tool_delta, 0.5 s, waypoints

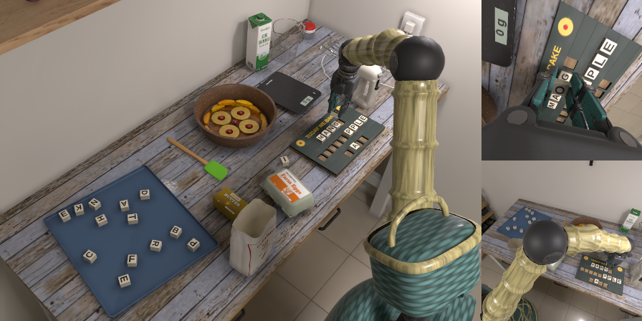R 389 1120 1291, -1 100 -1, 82 0 -58, 27. Base. Camera 1217, 3 74 68, 100 -4 0

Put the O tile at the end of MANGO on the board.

R537516526500501511473 B500500500
